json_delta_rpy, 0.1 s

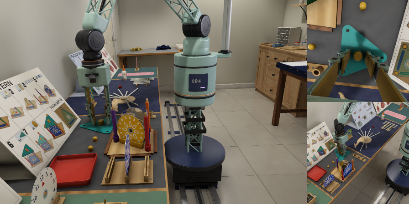R 638 -531 33, 0 0 -100, 0 -100 0, 50. Camera 1536 -278 429, -94 -1 -34, 0 100 -4

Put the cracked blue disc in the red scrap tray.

{"arm": {"position": {"x": 0.1, "y": -0.1, "z": 13.9}}}
